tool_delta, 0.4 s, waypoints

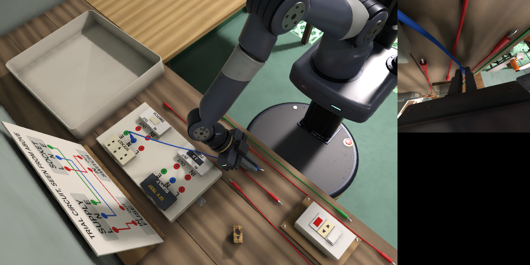R 114 824 367, 66 72 -22, 30 2 95, 9. Camera 853, -5 86 51, 100 6 0

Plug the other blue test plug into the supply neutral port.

R496496424500535458491
